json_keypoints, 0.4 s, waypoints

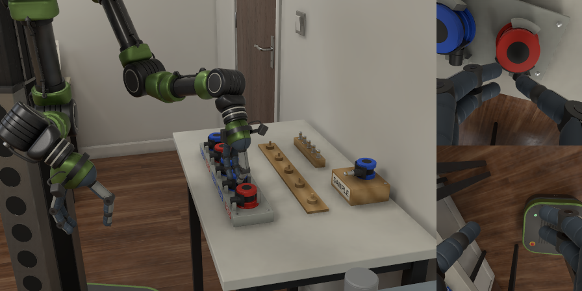R 248 -451 973, 14 1 -99, -99 -9 -14, 62, tips 0 -40 146, 12 39 147, -12 39 146. L 530 -169 949, -2 2 -100, 49 -87 -3, 14, tips 0 15 144, 12 -16 145, -12 -16 145. Base. Camera 649 -1299 1510, -13 91 -39, 99 13 -3
{"right": {"points": [231.6, -452.4, 1091.7, 288.4, -447.4, 978.5, 207.9, -454.6, 967.2], "thumb": [0.0, -39.8, 145.7], "index": [11.5, 38.8, 147.1], "middle": [-11.5, 38.9, 146.4]}, "left": {"points": [532.4, -172.0, 1069.1, 538.4, -184.0, 948.6, 521.6, -154.0, 949.7], "thumb": [0.0, 15.3, 143.6], "index": [11.5, -16.0, 145.4], "middle": [-11.5, -16.3, 145.4]}, "base": [0.0, 0.0, 0.000]}

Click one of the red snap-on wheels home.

{"right": {"points": [231.7, -452.5, 1091.6, 288.9, -447.5, 978.4, 207.6, -454.8, 967.0], "thumb": [0.0, -40.1, 145.7], "index": [11.5, 39.9, 147.1], "middle": [-11.5, 39.2, 146.5]}, "left": {"points": [557.7, -168.1, 1067.8, 566.0, -180.0, 947.3, 545.6, -150.2, 948.4], "thumb": [0.0, 18.4, 145.8], "index": [11.5, -17.5, 146.4], "middle": [-11.5, -16.8, 146.4]}, "base": [-0.1, 0.0, 0.000]}
